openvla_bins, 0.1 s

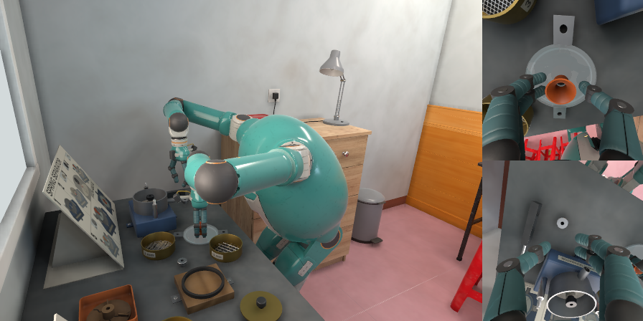R -236 80 1181, -2 95 32, 81 20 -55, 37, tips 0 -27 146, 12 27 146, -12 26 147. L -135 225 1001, -2 95 33, -12 -33 94, 50, tips 0 34 145, 12 -33 146, -12 -33 147. Base. Camera 1348, 2 -95 -33

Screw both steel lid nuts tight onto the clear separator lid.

129 134 132 128 104 120 74 128 128 128 128 128 128 128 128 128 128 128 128 128 128 128 101 128 128 128 128 128 128 128 128 128 128 128 128
